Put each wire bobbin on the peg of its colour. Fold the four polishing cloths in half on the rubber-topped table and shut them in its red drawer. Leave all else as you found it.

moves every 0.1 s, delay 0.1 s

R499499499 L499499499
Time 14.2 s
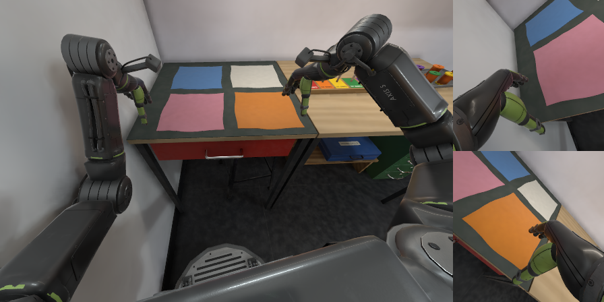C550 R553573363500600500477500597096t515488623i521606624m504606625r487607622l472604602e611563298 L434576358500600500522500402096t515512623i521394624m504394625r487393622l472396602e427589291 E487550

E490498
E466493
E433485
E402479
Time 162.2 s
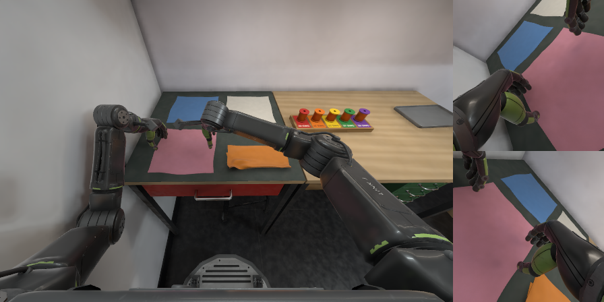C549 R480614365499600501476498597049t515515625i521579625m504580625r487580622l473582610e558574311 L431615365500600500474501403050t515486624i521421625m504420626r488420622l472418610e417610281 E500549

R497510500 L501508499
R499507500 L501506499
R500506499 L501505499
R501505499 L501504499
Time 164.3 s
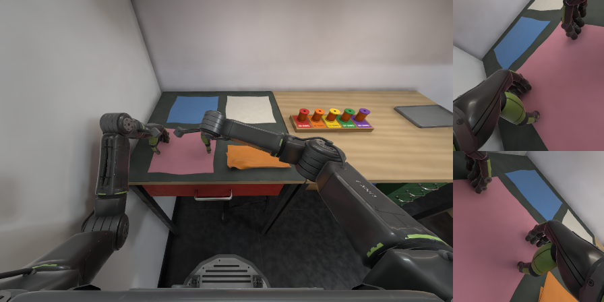C549 R478621365499600502476498597049t515515625i521579625m504580625r487580622l473582610e556577310 L431621365501600501474501403050t515486624i521421625m505421625r488420622l472418610e420613279 E500549

Le520503505
hold
hold
hold
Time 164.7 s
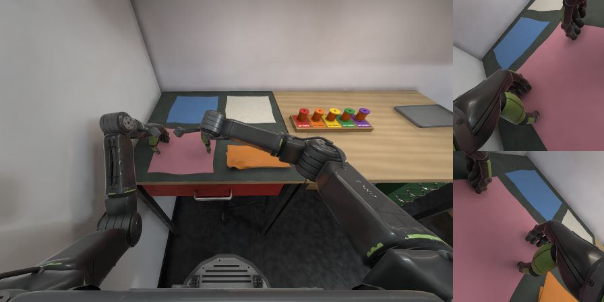C549 R478620365499600502476498597049t515515625i521579625m504580625r487580622l473582610e556577310 L431620365501600501474501403050t515486624i521421625m504421625r488420622l472418610e428614280 E500549

hold
R501500499 L501499500500499501500
R501501499 L501500500e494499499
R501502499 L501501500e491499497
L500502499m501499500e492499498
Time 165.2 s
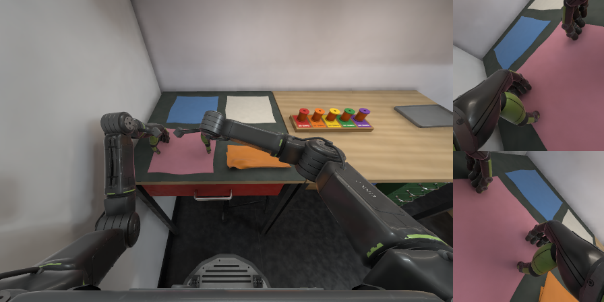C549 R478621365499600502476498597050t516515625i521579625m504580625r487580622l473582610e556577310 L431621366500600501475501403050t515486624i521421625m504421625r488420622l472418610e427614280 E500549

Rt499499500 Le495500498
R501501500
Lm500499500
R501501499t499499499
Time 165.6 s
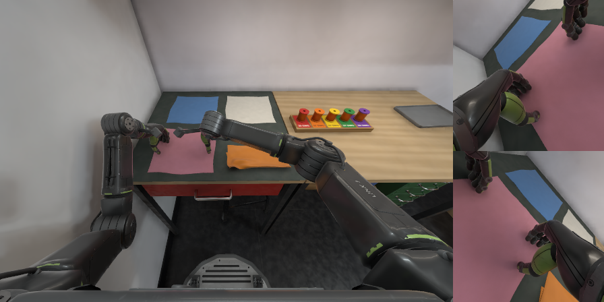C549 R478621366499600502476498597050t515514625i521579625m504580625r487580622l473582610e556577310 L431621366500600501475501403050t516486624i521421625m505421625r488420622l472418610e424614280 E500549

Rt500501500r500496500l500496500 Lt499499500r500504500l500504500
Rt500506500i500497500m500498500r500494500l500494500 Lt500494499i500503500m500501500r500506500l500506500
Rt500501500i500499500m500499500r500498500l500497500 Lt500488499i500506500m500503500
Rt500506500i500497500m500498500r500497500l500497500 Lt501485498i500508499m500504500
Rt500501500i500499500r500503500l500503500 Lt501488498i499509499m500504500r500502500l500502500
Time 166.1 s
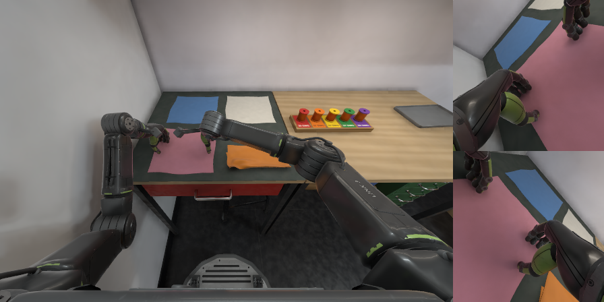C549 R478621365499600501476498597048t515515625i521578625m504579625r487576622l473577610e556577311 L431621366500600501475501403048t515484624i521421625m504421625r488424622l472423610e424614280 E500549

Rt500501500i500499500r500499500l500499500 Lt500493499m500504500r500504500l500504500
Rt500507500i500497500m500498500r500496500l500497500 Lt499499500m500504500r500505500l500505500
Rt500501500i500499500m500499500r500498500l500498500 Lt499503501i500503500
Rt500507499i500497499m500498499r500496500l500497500 Lr500503500l500503500
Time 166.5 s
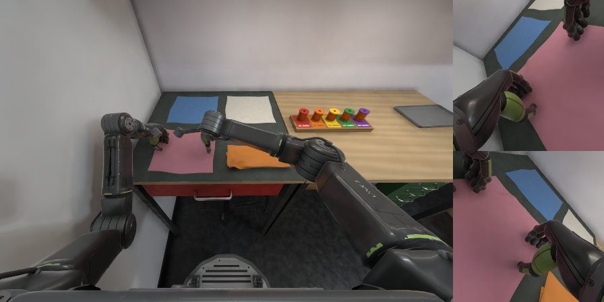C549 R478621365499600501475499597047t515515625i521576625m504577625r487575622l473577610e556577310 L431621366500600501475501403028t516470622i520428625m505425625r488429622l472427610e424614280 E500549

Rt501512498i500495499m500497499l500497500 Lt500503501r500502500
R501501500t500505500i500498500m500497500r500501500l500501500 Lt500503501i500499500r499500500l501500500
Rt500504500m500499501r500498500l500498500 Lt500505501i500498500m500502500r500497500l500497500
Rt500500501i500502501m500501501r500501500l500501500 Lt500506501i500497501r500494500l500495500
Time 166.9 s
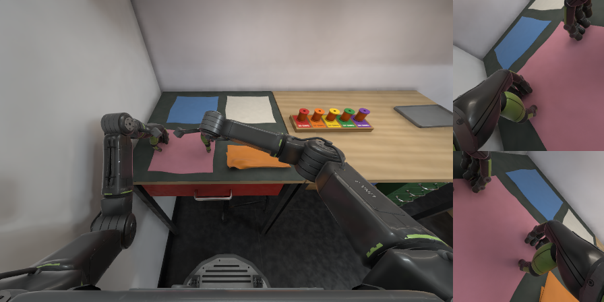C549 R478621365499600501475499597038t515520624i521572625m504574625r487572622l473574610e556577310 L431621366500600501475501403031t515473623i521429625m504425625r487432622l472430610e424614280 E500549

Rt500506499i500498500m500499500r500496500l500496500 Lt500502501i500498501m500500501r500498500l500498500
Rt500503500i500498500m500497500r500501500l500500499 Lm499500500r500502500l500502500
Rt500506499m500498499r500496500l500496500 Lt500495500i500502500m500502500r500504500
Rt501512498i500495499m500497499 Lt501490498i500505499m500504499l500503500
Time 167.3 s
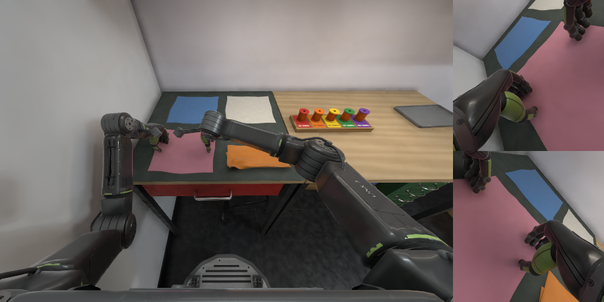C549 R478621365499600501475499597037t515520624i521572625m504573625r487570622l473572609e556577311 L431621366500600501475501403034t515475624i521428625m504425625r487429622l472427610e424614280 E500549

Rt501516497i500493499m500496499r500496500l500497500 Lt501490498r500502500
Rt501515497l500498500 Lt501487496i500508498m500504499r500502500l500502500
Rt500499501i500501501m500500501r500498500l500498500 Lt500493498i500507499r500502500
Rt500500501i500499500m500499500r500497500l500497500 Lt499510502i500502500m500502501r500498500l500498500
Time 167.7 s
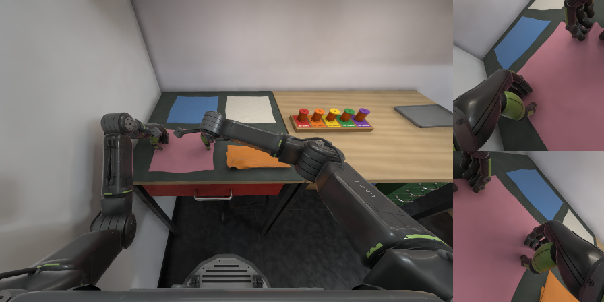C549 R478622365499600501475498597020t516532622i521565624m504569624r487567622l473569609e556577310 L431621366500600501475501403021t516465622i521429625m504429625r487432622l472430610e424614280 E500549

Rt500501500i500498500m500498500r500497500l500497500 Li500500501
Rt500501500i500498500r500497500l500497500
Rt500501500i500498500l500497500 Lt500500501m499500500r500504500l500504500
Rt500499500r500498500 Lt500492498i500503499m500502499
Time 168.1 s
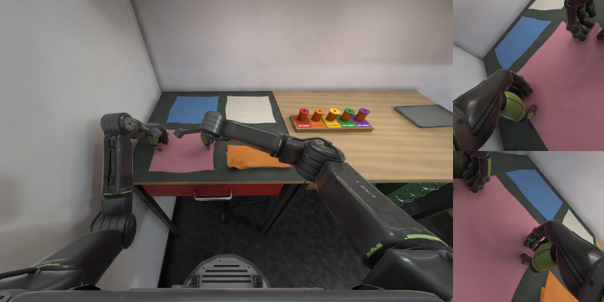C549 R478622365499600502476498597018t516533623i521564625m504568624r487564622l473566609e556577310 L431621366500600501475501403028t515473624i521431625m504430625r487430622l472428610e424614280 E500549

Rt500498501r500498500 Lt501486497i500506499m500503499
Rt499497501i500501500 Lm500504499
Rt500501500i500499500m500498500 Lt501491498i500506499
Rt500507498i500496499m500497500l500499500 Lt500495499i500507499m500503500r500502500l500502500
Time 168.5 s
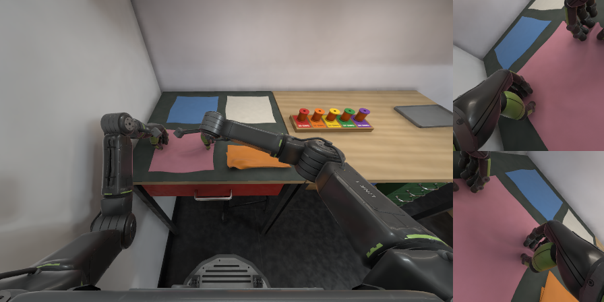C549 R478621365499600502476498597017t516533623i521563625m504567624r487562622l473564609e556577310 L431621366500600501475501403015t516462622i521432625m504432625r487435622l472433610e424614280 E500549

Rt500509498i500495499m500497500 Lt499510503i500499500m500503501r500501500
Rt500509498i500495499m500497500r500499500 Lt499508503i500501500m500499501r500502500l500503500
Ri500496499m500496499r500498500l500498500 Lt500501501i500505499m500501500r500502500l500503500
Rt500503499 Lt500502501i500501500
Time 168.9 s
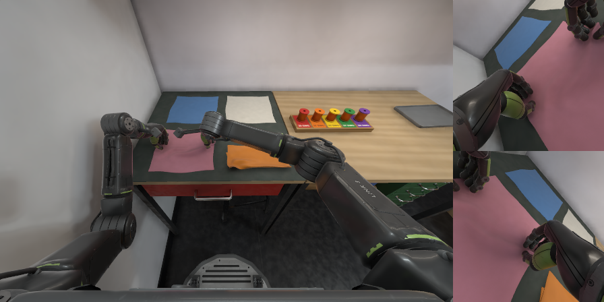C549 R478622365499600502476498597007t516540621i521559624m504565625r487561622l473563609e556577310 L431621366500600501475501403017t515465623i521433625m504435625r487436622l472435610e424614280 E500549

Rt500503499i500498499m500496499r500497500l500497500 Lt500496499i500503500m500502500r500502500
Ri500498500 Lt500492497i500506498m500504499
Lt501489496i500507498m500504499
Rm500498500 Li500507498r500501500l500501500
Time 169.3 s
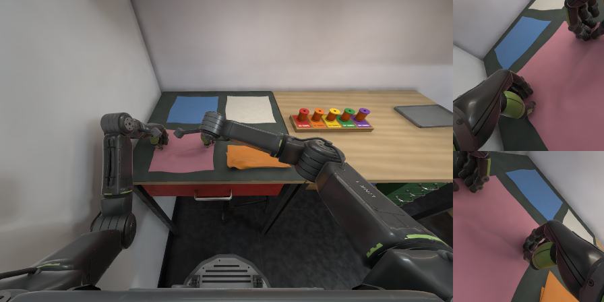C549 R478622365499600502475498597001t516543620i521556623m504562624r487559622l473560609e556577310 L431621366500600501475501403012t516462623i521434625m504436625r487439622l472437610e424614280 E500549

Rt500502500i500498500r500498500l500499500
Rm500498500 Lt499512504i500500501m500501501l501500500
Rt500503500m500497500r500498500l500499500 Li500499502
Rt500502500r500498500l500498500
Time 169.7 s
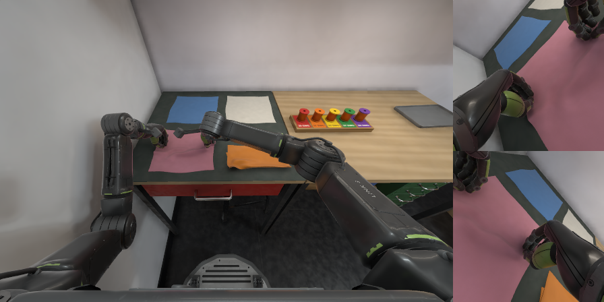C549 R478621365499600502475498597000t516544621i521555624m504561624r487557622l473559609e556577310 L431621366500600501475501403002t516456621i521440624m504438624r487440622l472438610e424614280 E500549

Rt500500501 Lt500499500i500498500m500499500r500502500l500502500
Rt500497501i500499500r500498500l500498500 Lt501491498i500501499m500502499l500503500
Rt500502499i499497499m500497499r500498499 Lt501486496i500504499m500503499r500502500
Rt501505498i499496499m500496499l500499500 Lt501488496i500505499
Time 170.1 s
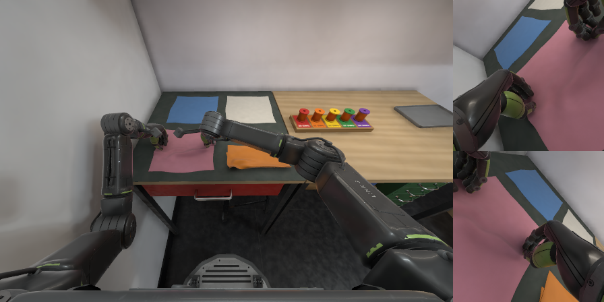C549 R478621365499600502475498597000t516544622i521555624m504560625r487556622l473557609e556577310 L431621366500600501475501403011t515464624i521439625m504438625r487441622l473438610e424614280 E500549

hold
Rr500499500 Lt500497499m500502500r500501500l500501500
Ri500497499l500499500 Lt499508504i500502501m500502501r500505500l500505500
Lt499508504m500503501r500505500l500506500
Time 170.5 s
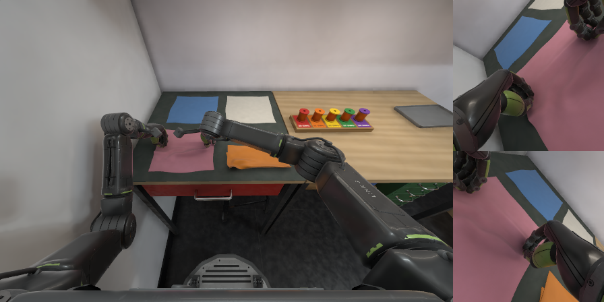C549 R478621365499600502475498597000t516544621i520554624m504559625r487554621l473556609e556577310 L431621366500600501475501403000t516452620i521440624m504441624r487442622l473441610e424614280 E500549

Lt499506504i500497501m500503501r500505500l500506500
Ri500497499 Lt499500501i500497500m500504500r500506500l500506500
Lt500497501m500505500r500505500l500505500
Rt500505498 Lt500495500m500503500r500505500
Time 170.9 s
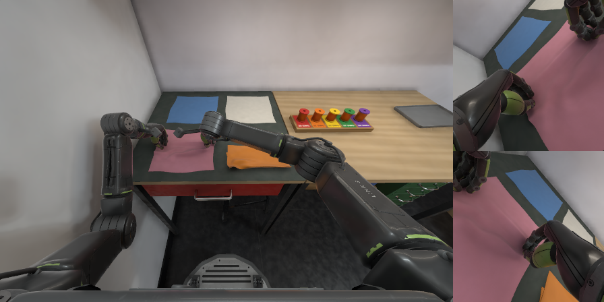C549 R478621365499600502475498597000t516544621i521554624m504559625r487554621l473555609e556577310 L431621366500600501475501403003t515459624i521439625m504443626r487449622l472448610e424614280 E500549

Lt500495500m500500499
Lt500496499i500502500m500502499r500496500l500497499
Lt501492497i500505499m500504499r500496500l500495499
Rr500499500 Lt501488495i500508498m501506499
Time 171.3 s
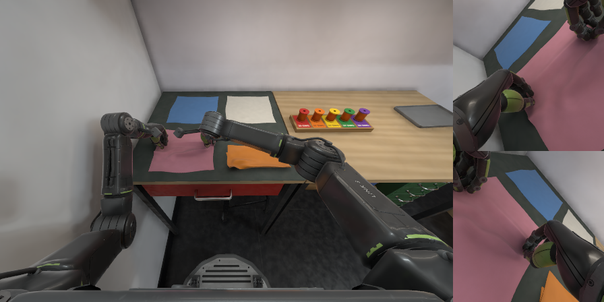C549 R478621366499600502475498597000t516545621i521554624m504559625r487554621l473555609e556577310 L431620366500600501475501403000t515456625i521438626m504445625r487451622l473450609e424614280 E500549

Lt501487494i499509497m501505498l500498500
hold
hold
Ri500496499
Li500507498m500503499
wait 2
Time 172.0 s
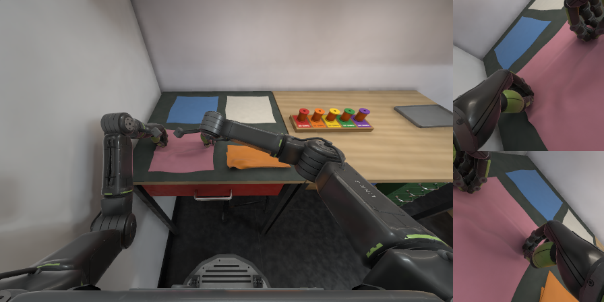C549 R478621365499600502475498597000t515544621i521554624m504559625r487553621l473555609e556577310 L431621366500600501475501403000t516450622i521440625m504448625r487449622l473447609e424614280 E500549

L501501498
R501498499 L501500498
R501496499 L501497498t500498499m500501499r500499500l500499500
R501494499t501504499m500497499l500499500 L501494498t499507501i500504499m500497500r500496500l500496500
R501492499t501503499i500498499 L501492499t499513502i500502500m500495500r500494500l500494500
R501492499t501502500m500499500 L501492499t499515502i500499501m500492501r500492500l500493500
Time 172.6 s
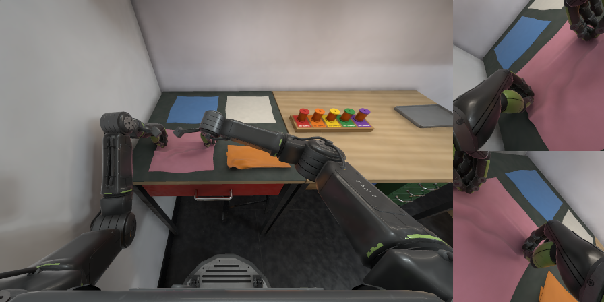C549 R478620365499600502476498597000t515545621i521554624m504556624r487553621l473555609e556577310 L431620365500600500475500403000t516452622i521441625m504448625r487447622l473445609e424614280 E500549

R501494499t501499501i500499500m500501501r500502500l500502500 L501493499i500497501l500494500
R501496499t501491502i500505500m500505501r500507500l500506500 Lt500508500i500495500m500494500r500494500l500494500
R501497499t500486503i500508501m500507501r500508500l500510500 L501497499t500505500m500496500r500496500l500495500
Rr500509500l500506500 Lt500505500i500496500m500496500r500495500l500495500
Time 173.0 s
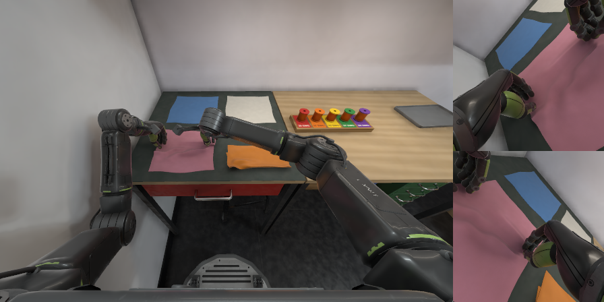C549 R478618365499600502476498597000t515543622i521555625m504557625r487555621l473556609e556576311 L431618365500600501475500403012t515466624i521440626m504440625r487439622l473437609e424613281 E500549

R501498499t500490501i500508501m500507501r500508500l500508500 L501498499501500500500t500505500i500496500m500496500r500496500l500496500
Rt500494500r500506500l500506500 Lt500506500i500495500m500495500r500494500l500495500
Rt500494500i500506500m500506500r500506500l500508500 Li500495500m500495500l500496500
Lt500505500i500495500m500495500r500495500l500495500
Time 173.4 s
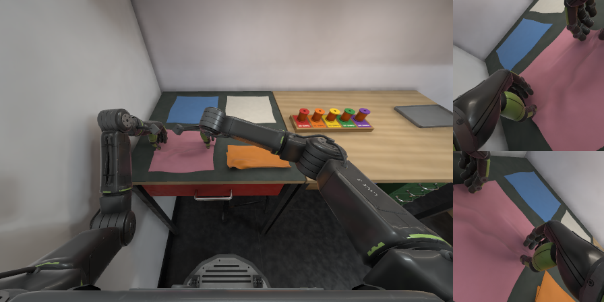C549 R478618365499600502476498597019t515530624i521564625m504564625r487564621l472565609e556576311 L431617365500600501475501403021t515471624i521435625m504435625r487434622l472432609e424613281 E500549

R501498499t500494500i500506500m500505500r500506500l500506500 Lt500504500i500495500m500495500r500496500l500496500
R501498499501500500500m500504500 L501498498t500505500i500495500m500495500r500495500l500495500
Rt500494500i500506500m500506500r500506500l500506500 L501498498501500500500t500505500i500495500m500495500r500495500l500495500
Rt500495500 Lt500506500i500495500m500495500r500495500l500495500
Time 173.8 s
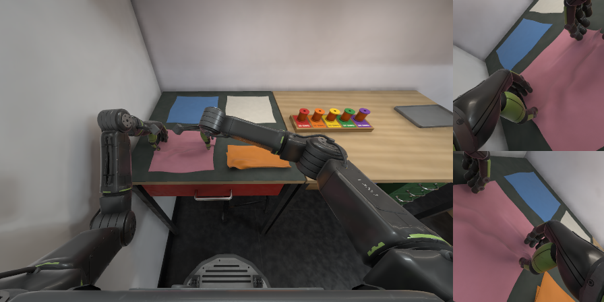C549 R478618365499600502476498597033t515523624i521571626m504571625r487572621l472574609e556575311 L431617365500600501475501403035t515478624i521428625m504428625r487428622l472426609e424613281 E500549

R501499498t500494500i500505500m500505500r500505500l500505500 Li500496500m500496500r500496500l500495500
Rt500495500i500504500m500504500r500504500l500504500 Lt500505500i500495500m500495500r500495500l500495500
Rt500494500i500505500m500505500r500505500l500505500 L501498499t500505500i500496500m500496500r500496500l500496500
R501498499i500505500m500504500r500505500l500504500 Lt500505500i500495500m500495500r500495500l500496500
